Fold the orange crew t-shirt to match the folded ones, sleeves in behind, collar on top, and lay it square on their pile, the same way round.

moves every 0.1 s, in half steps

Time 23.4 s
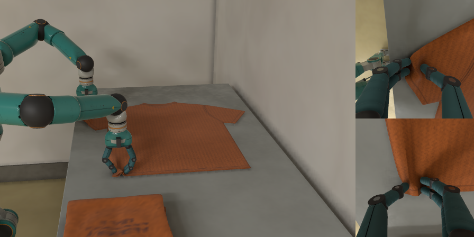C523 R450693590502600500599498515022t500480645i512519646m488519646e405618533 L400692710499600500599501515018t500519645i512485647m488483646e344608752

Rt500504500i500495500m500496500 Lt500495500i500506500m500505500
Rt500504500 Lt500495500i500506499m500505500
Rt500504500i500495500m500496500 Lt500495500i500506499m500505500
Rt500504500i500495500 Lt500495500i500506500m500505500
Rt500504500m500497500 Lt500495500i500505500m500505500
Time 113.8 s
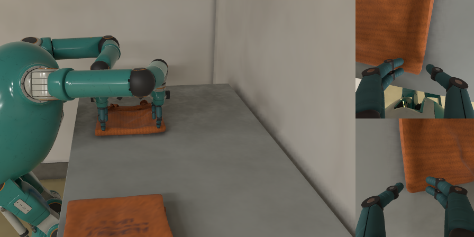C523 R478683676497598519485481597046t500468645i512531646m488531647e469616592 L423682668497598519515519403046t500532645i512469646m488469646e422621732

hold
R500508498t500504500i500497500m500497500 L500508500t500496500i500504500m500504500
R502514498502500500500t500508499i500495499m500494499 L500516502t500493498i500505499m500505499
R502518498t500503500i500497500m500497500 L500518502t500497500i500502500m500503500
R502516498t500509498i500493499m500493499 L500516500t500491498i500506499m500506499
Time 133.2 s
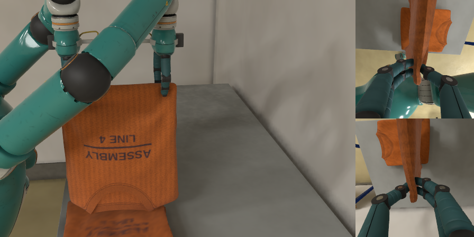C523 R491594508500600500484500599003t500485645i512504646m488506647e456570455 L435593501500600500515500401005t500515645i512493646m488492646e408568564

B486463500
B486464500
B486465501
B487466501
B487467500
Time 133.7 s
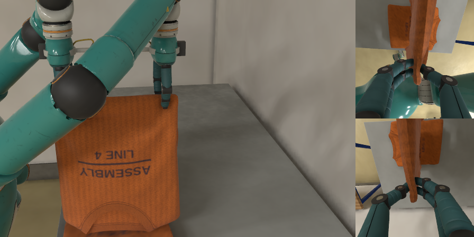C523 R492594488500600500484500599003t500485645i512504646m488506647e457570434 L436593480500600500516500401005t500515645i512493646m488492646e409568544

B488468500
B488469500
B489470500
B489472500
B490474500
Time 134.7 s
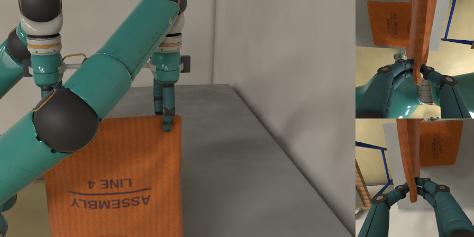C523 R494594458500600500484500599003t500485645i512504646m488506647e459570403 L438593450500600500516500401005t500515645i512493646m488492646e410568512

B494483501
B494485501
B495487500
B496489499
B496491500
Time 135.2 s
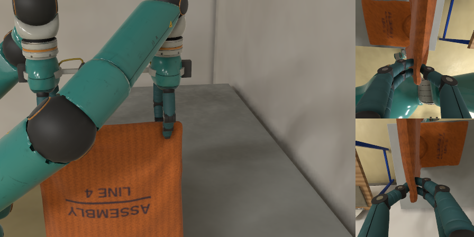C523 R494594450500600500484500599003t500485645i512504646m488506647e459570395 L438593442500600500516500401005t500515645i512493646m488492646e411568504

B497493500
B498495500
B499497500
hold
hold
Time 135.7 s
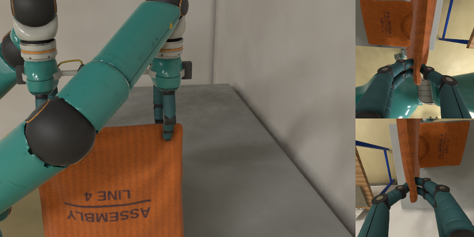C523 R494594448500600500484500599003t500485645i512504646m488506647e459570392 L439593440500600500516500401005t500515645i512493646m488492646e411568501

hold
hold
hold
hold
hold
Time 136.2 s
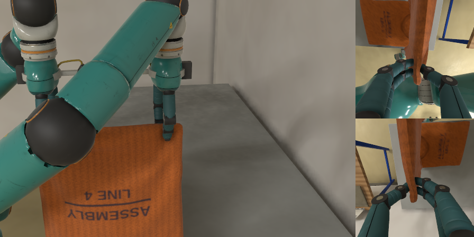C523 R494594448500600500484500599003t500485645i512504646m488506647e459570392 L439593440500600500516500401005t500515645i512493646m488492646e411568501

hold
hold
hold
hold
hold
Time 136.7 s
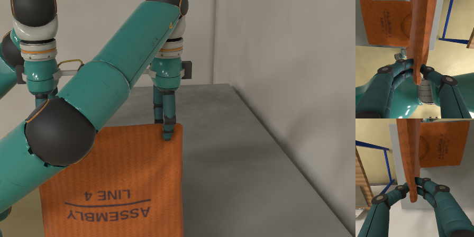C523 R494594448500600500484500599003t500485645i512504646m488506647e459570392 L439593440500600500516500401005t500515645i512493646m488492646e411568501

hold
hold
hold
hold
hold
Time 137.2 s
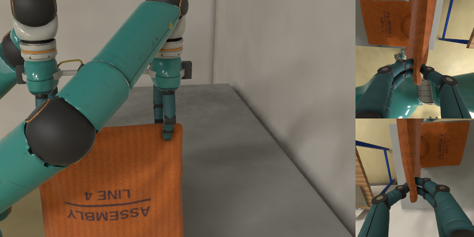C523 R494594448500600500484500599003t500485645i512504646m488506647e459570392 L439593440500600500516500401005t500515645i512493646m488492646e411568501

R502514500 L502514500
R504526502 L504526502
R504532502 L506530503
R502528504 L504530504
R502528504500502500500 L502528504
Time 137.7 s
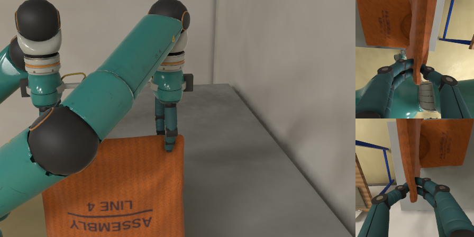C523 R495600449500600500484500599003t500485645i512504646m488506647e461573390 L439600441500600500516500401005t500515645i512493646m488492646e414570505

R503526506 L500526504
R501524506 L501524506
R499524506 L501524506498502500500
R499522510 L499522510
R497520516 L497520516
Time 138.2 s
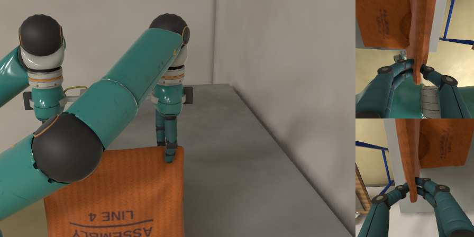C523 R495607451500600500485500599003t500485645i512504646m488506647e462575389 L439607443500600500515500401005t500515645i512493646m488492646e417573510

R496518524 L496518524
R495518531e502494518 L495518531
R495518535 L495516535
R493516537 L493516539
R493518539 L493518539
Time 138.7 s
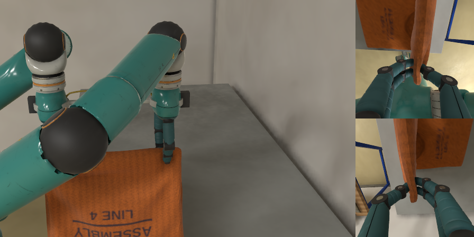C523 R494612460500600500485500599003t500485645i512504646m488506647e463575394 L438611452501600500515499401005t500515645i512493646m488492646e419575520

R493520539 L493520537
R495522537498500500500 L495522535
R495524535 L495524535498500500500
R495528535496500498500 L493528535496500500500
R495530535 L493528535496500500500
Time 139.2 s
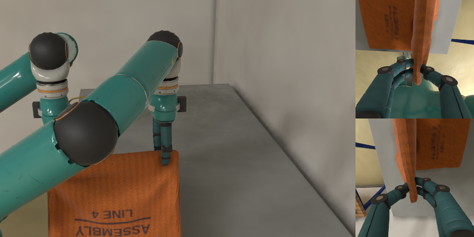C523 R492619470500600498485502599003t500485645i512504646m488506647e466575402 L437618462501600498515497401005t500515645i512493646m488492646e420579532

R495530535496500500500e503498530 L495530535496500500500
R495532535 L495532535
R493532535498500498500 L493534537496500500500
R493536535496500498500 L493534537
R493536537 L493534537496500500500
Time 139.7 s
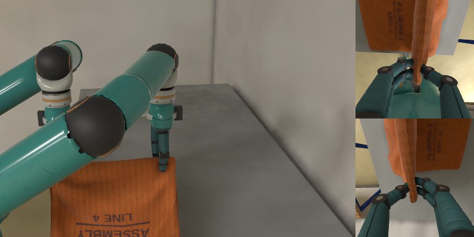C523 R491628479501600494485506599003t500485645i512504646m488506647e467576411 L435627471501600495515495401005t500515645i512493646m488492646e420585545

R495538537498500500500 L493538537
R495540537496500498500 L495540537496500498500
R495540537496500498500 L495540537
R493542537 L493542537496500500500e486524547
R493544537498500500500 L493544537
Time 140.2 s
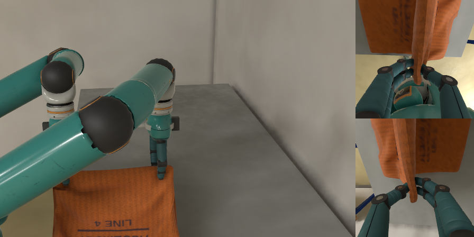C523 R489639489501600492485508599003t500485645i512504646m488506647e470580421 L434639481501600491515491402005t500515646i512493646m488493646e418593558

R495546539496500498500 L493544539496500500500
R495544537496500498500e500514544 L493544537
R496526522 L496526524498500498500
R497508506 L499508508
hold
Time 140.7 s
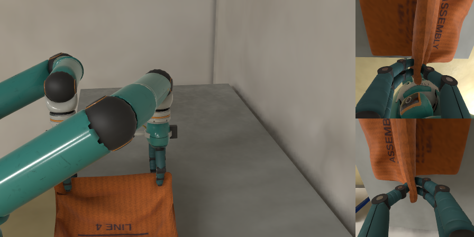C523 R488646495502599490485511598003t500485645i512504646m488506647e470583429 L433646488502599489515489402005t500515646i512493646m488493646e415599566

hold
L500500500
hold
hold
hold
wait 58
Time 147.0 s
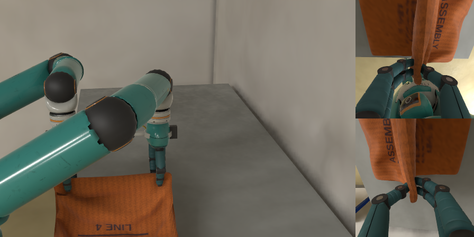C523 R488646495502599490485510598003t500485645i512504646m488506647e470583429 L433646488502599490515489402005t500515646i512493646m488493646e415599566

R499502510498500500500 L499504510
R498506520 L496506520498500500500
R496510526496500500500 L496508524496500500500
R496510524 L496510524
R496510522498500500500 L496510522498500500500
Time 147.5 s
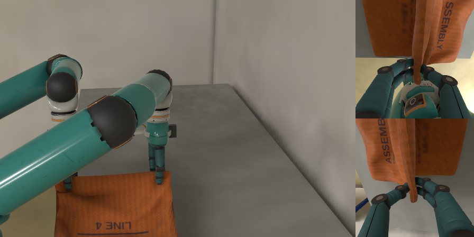C523 R488648500502599488485512598003t500485645i512504646m488506647e469584435 L432648492502599488515488402005t500515646i512493646m488493646e412601571

R496510522498500498500 L496510522496500500500
R496512522498500498500 L496512522
R496512524498500498500 L496512522498500498500
R496512522496500500500 L496512522498500498500
R496512522 L496512522
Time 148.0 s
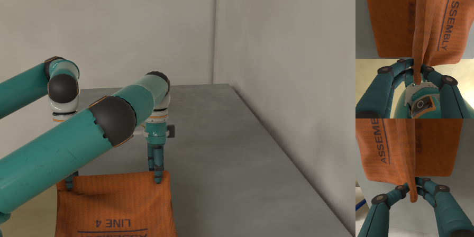C523 R487651506502599485485515598003t500485645i512504646m488506647e468587443 L431651498502599485515485402005t500515646i512493646m488493646e407604577

R496514522498500500500 L496514522498500500500
R496514522498500498500 L496514520496500500500
R498514520498500498500e490508529 L496514520
R498514520e491508531 L498514522498500498500
R496514520498500500500e488508529 L498514520496500498500
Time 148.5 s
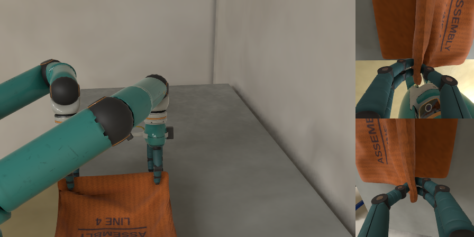C523 R486655512503599483486517597003t500485645i512504646m488506647e466590450 L430655504503599483515483403005t500515646i512493646m488493646e402608583

R496516520496500498500e491516531 L496516520
R496516520e493518531 L496518520498500500500
R498518520498500500500e490516529 L496518520498500500500
R498520518496500500500 L496518520496500500500
R496520518 L498518520496500498500
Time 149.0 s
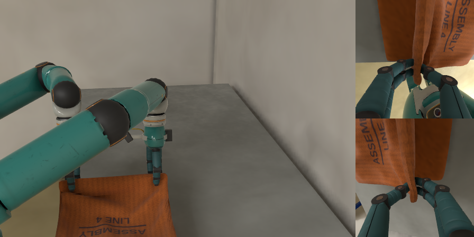C523 R485660517503598480486520597003t500485645i512504646m488506647e463595458 L429659509503598480515480403005t500515646i512493646m488493645e396612588

R496522520498498498500 L498520520
R498520520498498498500 L498520518498500498500
R498522518496500500500 L496522518496500500500
R498522518 L496522518496500500500
R498522518496500498500 L498524518
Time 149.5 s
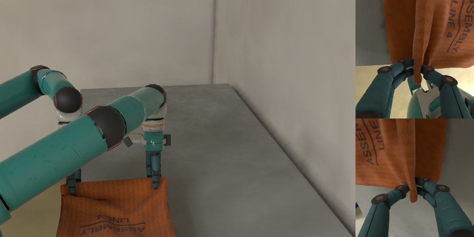C523 R484666522503597478485523596003t500485645i512504646m488506647e460601465 L429665514503597477515477404005t500516646i512493646m488493645e389616592

R497522516 L498522518498500498500
R499516510 L497514512
R500504504
hold
hold
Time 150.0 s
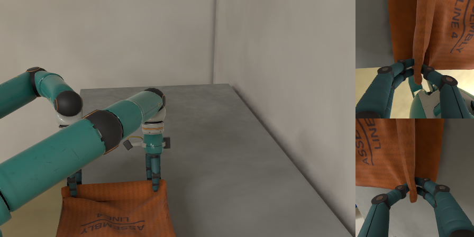C523 R484669525504597476485524596003t500485645i512504646m488506647e458604468 L428668517504597476515476404005t500516646i512493646m488493645e386617594

hold
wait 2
R498504504498500500500 L500504504498500500500
R499508508 L499508508
R499512510 L499510510498500500500
R499512510498500500500 L499512510
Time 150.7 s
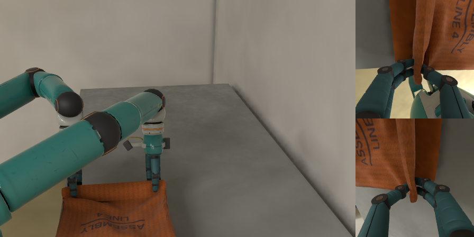C523 R484670526504597475486525596003t500485645i512504646m488506647e457606470 L428670518504597475515475404005t500516646i512493646m488493645e385618595

R499512510 L499512510498500500500
R497510510498500498500 L499510510
R497510510 L499510510e486494505
R499512510 L499510510498500498500e484496505
R499512510498500500500 L499510510
